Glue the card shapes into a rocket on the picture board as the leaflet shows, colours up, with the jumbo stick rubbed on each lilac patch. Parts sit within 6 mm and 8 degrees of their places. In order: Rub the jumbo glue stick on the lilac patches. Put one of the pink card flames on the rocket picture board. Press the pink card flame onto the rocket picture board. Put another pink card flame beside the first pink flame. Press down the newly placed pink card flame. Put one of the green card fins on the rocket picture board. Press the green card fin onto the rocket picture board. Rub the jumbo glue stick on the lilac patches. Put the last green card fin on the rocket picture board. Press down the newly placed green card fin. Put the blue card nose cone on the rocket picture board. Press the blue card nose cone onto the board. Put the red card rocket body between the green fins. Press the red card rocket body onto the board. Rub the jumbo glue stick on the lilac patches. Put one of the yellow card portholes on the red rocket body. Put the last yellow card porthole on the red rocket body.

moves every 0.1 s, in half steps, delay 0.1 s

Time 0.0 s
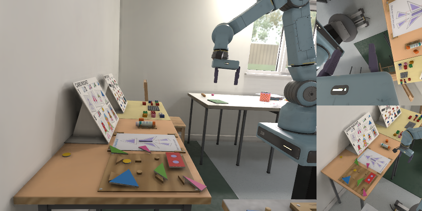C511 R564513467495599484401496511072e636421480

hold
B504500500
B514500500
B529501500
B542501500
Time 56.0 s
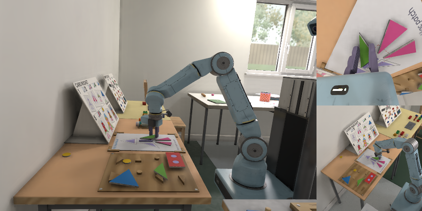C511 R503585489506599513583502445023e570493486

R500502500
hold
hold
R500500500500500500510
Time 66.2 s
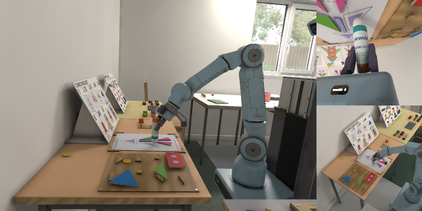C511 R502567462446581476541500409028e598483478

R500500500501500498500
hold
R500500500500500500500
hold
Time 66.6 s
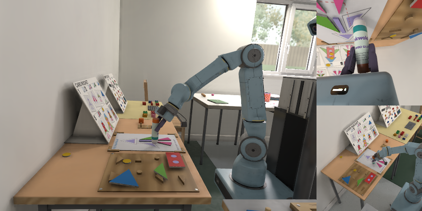C511 R502568461447581476541500409028e598483478

hold
hold
R500504500502500501500
R500508500504500501500
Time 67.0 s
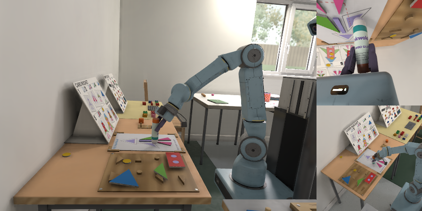C511 R502568461446581476541500409028e598483478

R501510498504500501500
R500510500
R500512500
R500512500
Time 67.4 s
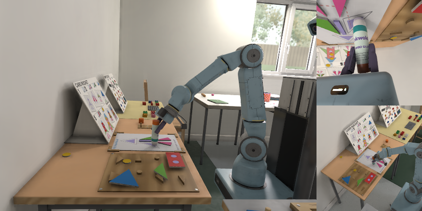C511 R502570461446581478541502409028e597483478

R502510501
R500500500
hold
R500500500
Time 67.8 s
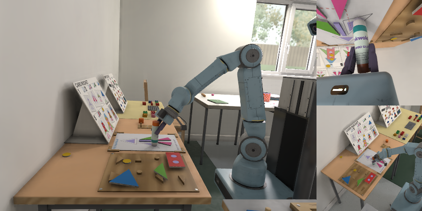C511 R502571461445581478541502409028e596483479

hold
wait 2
R500500503
R497502507501502498500
R493502512
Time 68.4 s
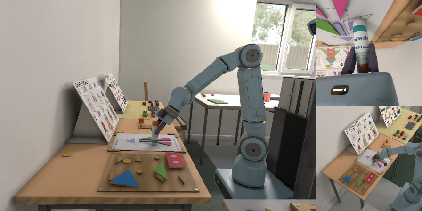C511 R502571462446581478541502409028e596483479

R490502515
R491502518
R491502518
R490502515
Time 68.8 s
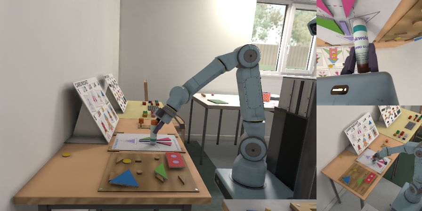C511 R500571465446581478540502408028e595484480

R487504510
R482504503503500500500
R480504499
R478504498
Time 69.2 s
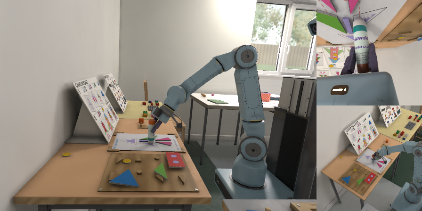C511 R497571467446582479540503409028e593484481

R480504499
R481504498
R494504495
R506504492
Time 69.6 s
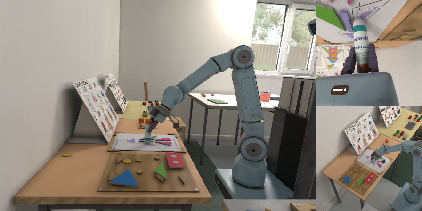C511 R493571466446582479540503409028e589485481

R516504490
R519504489
R519502489
R517502488501500498500
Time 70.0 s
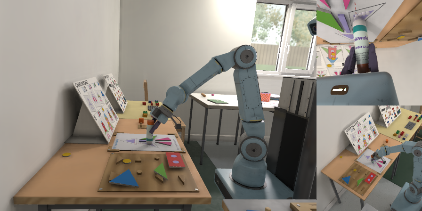C511 R496571464445581480540504408028e591484480

R512494492
R493486499
R436486516497500500500
R388496525
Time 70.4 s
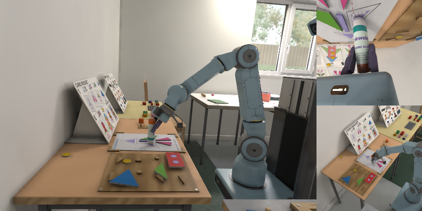C511 R496569464446582480540504409028e593484479

R399508524
R443510513499500502500
R477508507
R490508502
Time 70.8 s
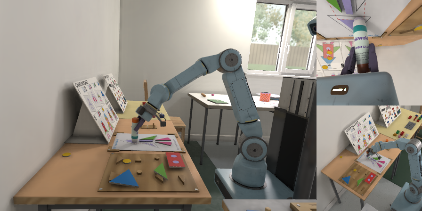C511 R478570468446581478540502408028e577489483

R493504502
R487504507
R482504509
R481504508
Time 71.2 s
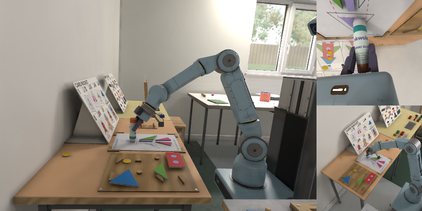C511 R476571469446581478540502408028e575490484

R481504508
R482504509501500498500
R481504511
R484504507
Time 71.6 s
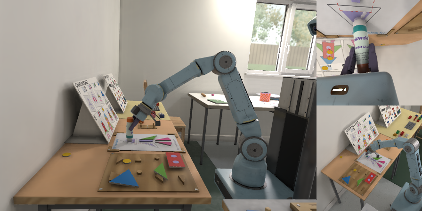C511 R472571471446582479540503409028e572492485

R495504509
R510504510
R517504514
R520504511
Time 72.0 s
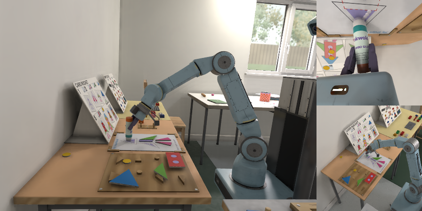C511 R472571473446581479540503408028e571492486

R518504512501500498500
R518504509
R517504511
R518504509
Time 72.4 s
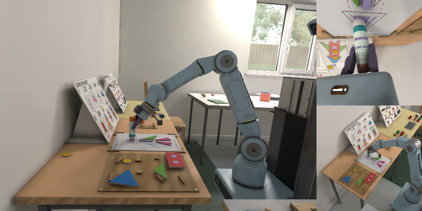C511 R475571475446581479540503409028e574491487

R512502497501500498500
R505502484
R500502474
R499500476
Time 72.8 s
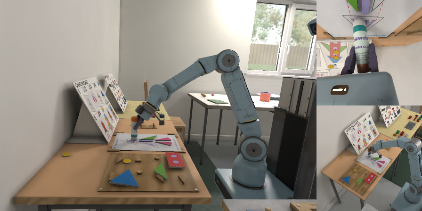C511 R477571474446582480540504409028e576490486

R498488486500500500500
R504476495
R525480504502500501500
R543492507
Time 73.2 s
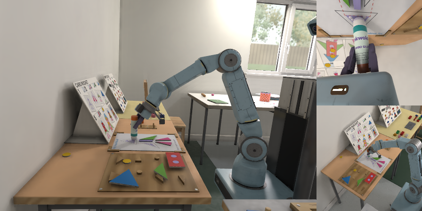C511 R478568471446582480540504409028e577489484

R541504507
R523510506
R510512503
R504510501
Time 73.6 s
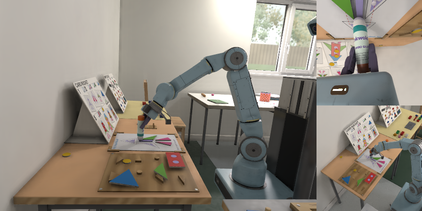C511 R485569473446582480540504409028e583487484

R508506499
R517502501
R523502500
R523502500
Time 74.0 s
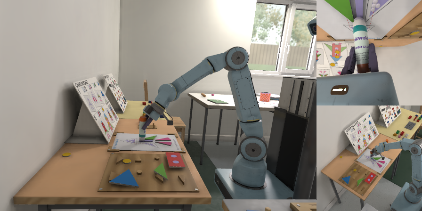C511 R488570473446581480540505409028e585487484

R523502500
R522502502
R522502502
R522502502501500498500
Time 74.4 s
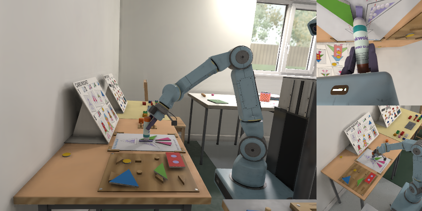C511 R492570473445581480540505409028e589485483

R524502502
R523502500
R522502502
R519502502
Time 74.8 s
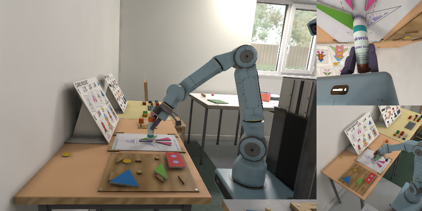C511 R497570473446582481540505409028e593484482

R503502500
R486502499
R476502498
R476502498
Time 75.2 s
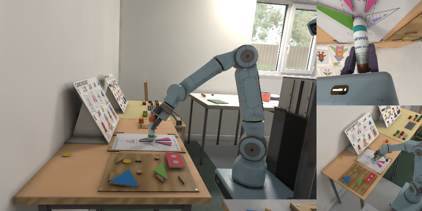C511 R496570473446582481540505409028e593484482

R473502499502500501500
R473502499
R473502499
R476502498
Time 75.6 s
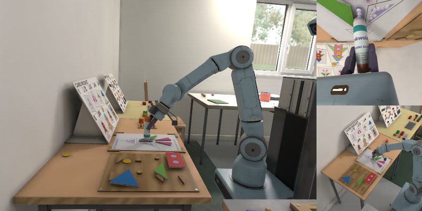C511 R492570473446582481540506409028e589485483

R473502499
R476502498
R483504499
hold
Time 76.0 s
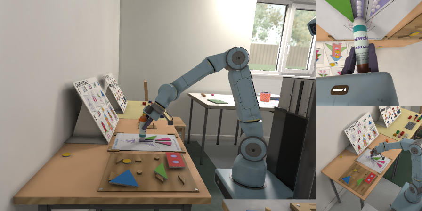C511 R487570472446582481540506409028e585486484

hold
R497492500
R497482503
R500472513496506499500
R500472526491516498500
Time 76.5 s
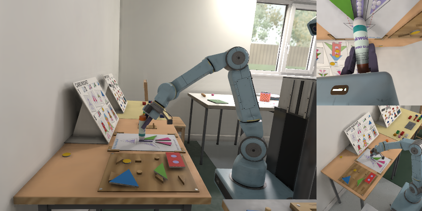C511 R486568473446582481540506409028e585486483

R500478541477536497500
R501488552465556495500
R502496558457568493500
R502500558451572494500
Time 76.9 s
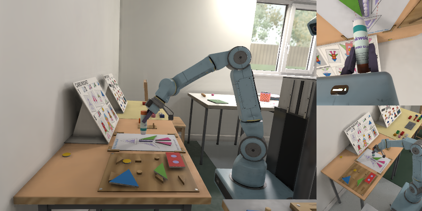C511 R487564481443580482515489402028e588486484

R504504559448576494500
R503506557447574496500
R502506555444574496500
R501508557444572496500
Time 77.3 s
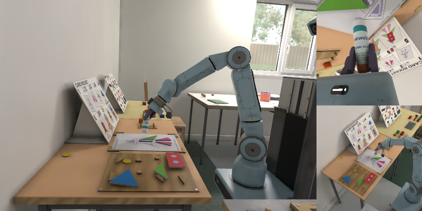C511 R487564493438577485462454420028e589486486

R502510555444570496500
R502510555441570496500
R502510555440570498500
R503510557439570500500
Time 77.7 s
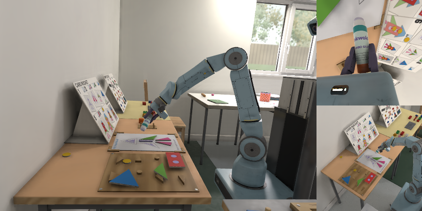C511 R487566505432573488431432476028e587486488

R503512554439568500500
R503514557436566500500
R503514557435564501500
R503514557435564501500
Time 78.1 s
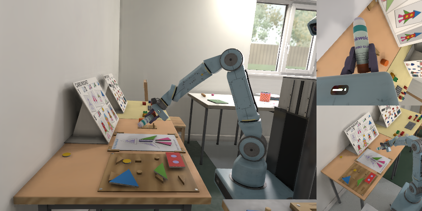C511 R488569518427568491436438544028e585488492

R502518558433564503500
R501520560433560503500
R502522558439554502500
R503520551449544503500
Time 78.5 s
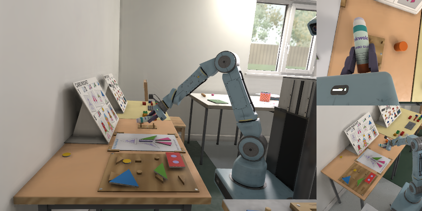C511 R488572530423563493470473591028e581490498

R502522540466528504500
R502524527483514502500
R502526514
R502528504498502499500
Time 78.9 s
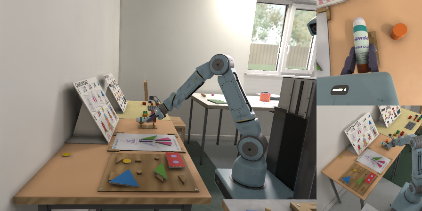C511 R488577539420560494492499600028e577493503

R500524500
R501518498
R500512500
R500506500
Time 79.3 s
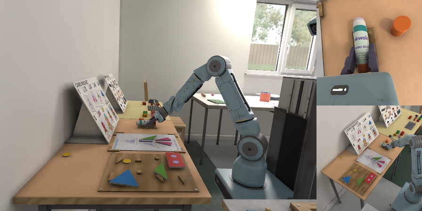C511 R489582540420560495493500600028e575495505

hold
hold
R500500500
hold
R500500500500500500516
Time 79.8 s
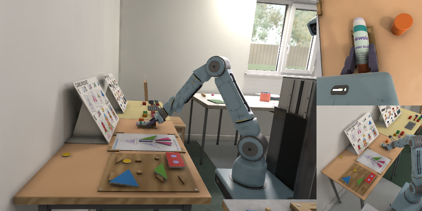C511 R489583540420560495493499600028e574495506

hold
hold
hold
hold
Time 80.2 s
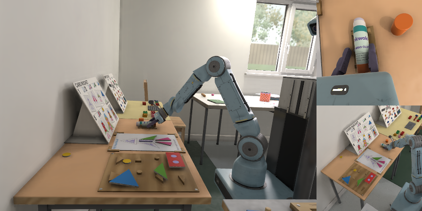C511 R489583540420560495493499600044e574495506

R502494504
R503486505
R503474505e518490497
R501466498e522488492
R502460476501498498500
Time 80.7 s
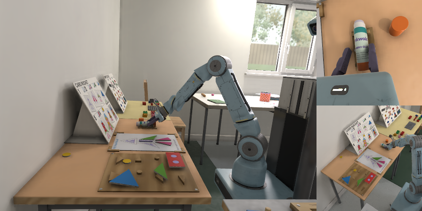C511 R489580541420560495493499600044e576494505

R503460448504494495500
R506466415508484491500
R509474389510476485500
R510482375511470483500
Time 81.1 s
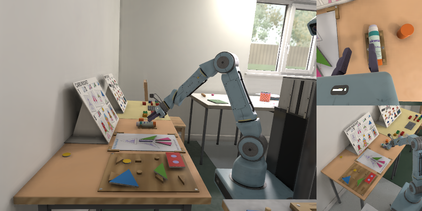C511 R490572530423563492487497599044e582490498

R513488372511466483500
R512492374511462483500
R511494371508460483500
R512498374507460485500
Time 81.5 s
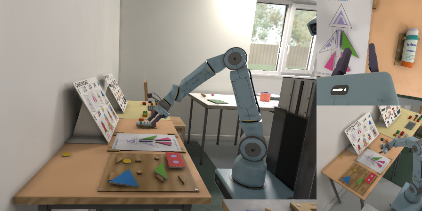C511 R493569503435573480462492592044e588486487

R513498372506458487500
R513500372503458490500
R511502371500456490500
R513502369499456492500
